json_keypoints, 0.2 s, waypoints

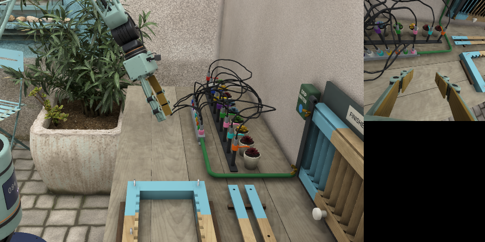R 709 134 131, 44 -29 -85, -33 -93 15, 79. Base. Camera 659 -1164 756, 9 89 -45, 100 -7 5
{"arm": {"points": [656.2, 169.3, 232.6, 725.5, 180.4, 123.5, 693.3, 88.1, 138.4]}, "base": [0.0, 0.0, 0.000]}

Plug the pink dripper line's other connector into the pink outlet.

{"arm": {"points": [650.3, 153.6, 256.8, 715.1, 189.6, 139.6, 668.5, 59.9, 156.3]}, "base": [0.1, 0.1, 0.000]}
